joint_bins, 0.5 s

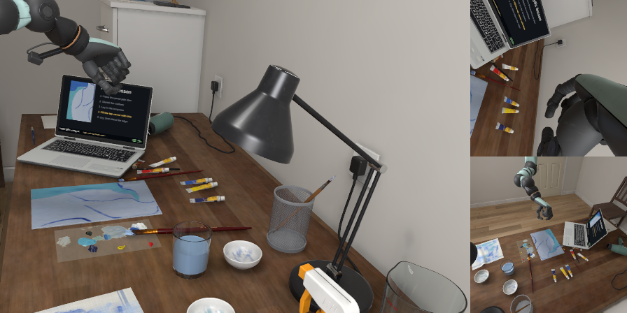R joints 31 15 84 -58 -42 -41, 555 -112 301, 54 -28 -79, 51 86 5, 5, tips 16 32 108, 22 60 109, 5 43 74, -11 40 65, -27 38 59. Torso joints 524. Base. Camera 403 -1089 547, 40 84 -36, 92 -39 11

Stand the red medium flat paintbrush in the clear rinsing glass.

128 128 128 128 128 128 22 128 128 128 128 128 128 128 128 128 128 128 128 128 128 128 128 144 109 146
